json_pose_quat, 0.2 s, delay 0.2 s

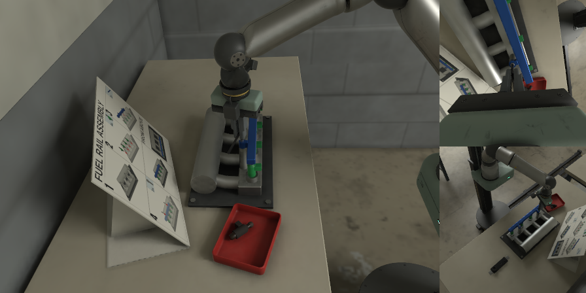R 608 -25 169, -3 -7 -100, -95 30 0, 4. Camera 542 708 729, 12 -77 -63, -99 -10 -8
{"arm": {"position": [0.608, -0.025, 0.169], "rotation": [0.030, 0.592, -0.805, 0.020], "gripper": 0.004}}

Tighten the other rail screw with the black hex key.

{"arm": {"position": [0.606, -0.065, 0.213], "rotation": [0.002, 0.593, -0.806, 0.003], "gripper": 0.000}}
